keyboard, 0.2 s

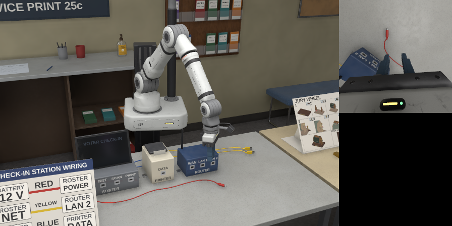R 186 763 1282, 5 100 -6, -36 -4 -93, 30. Base. Camera 920, 0 40 92, 100 -1 0

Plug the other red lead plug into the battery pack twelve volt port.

> d26 f40 w7 i1 e5 l2
